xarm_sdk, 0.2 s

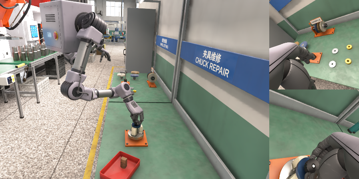R 223 -383 129, 1 1 -100, 10 -100 -1, 26, tips 16 26 124, 22 68 125, 5 67 125, -12 42 56, -28 39 51. L 593 425 351, 0 0 -100, -100 0 0, 96, tips 15 12 123, 26 -105 124, 5 -106 125, -16 -106 122, -40 -102 103. Base. Camera -493 -1020 685, 69 64 -34, 69 -72 4
right.set_servo_cartesian([223.4, -383.1, 129.3, -179.6, -0.7, 5.7])
right.set_gripper_position(231)
right.move_thumb(15.7, 26.1, 124.2)
right.move_index(22.3, 67.6, 125.3)
right.move_middle(5.0, 66.7, 125.2)
right.move_ring(-11.7, 41.9, 55.8)
right.move_little(-27.6, 39.3, 51.3)
left.set_servo_cartesian([592.6, 425.1, 351.0, -179.9, 0.1, -89.9])
left.set_gripper_position(850)
left.move_thumb(15.0, 12.0, 123.1)
left.move_index(25.9, -105.4, 124.4)
left.move_middle(5.0, -106.2, 125.3)
left.move_ring(-16.1, -106.3, 121.7)
left.move_little(-39.7, -102.0, 103.2)
base.move(0.0, 0.0, 0.0)

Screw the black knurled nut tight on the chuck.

right.set_servo_cartesian([223.0, -382.7, 129.3, -179.8, -0.2, -22.4])
right.set_gripper_position(99)
right.move_thumb(16.1, 34.0, 122.7)
right.move_index(21.8, 62.5, 124.3)
right.move_middle(5.0, 62.1, 123.7)
right.move_ring(-11.7, 42.9, 55.8)
right.move_little(-27.6, 40.3, 51.3)
left.set_servo_cartesian([592.2, 425.0, 350.7, -180.0, 0.1, -89.9])
base.move(0.0, 0.1, 0.0)
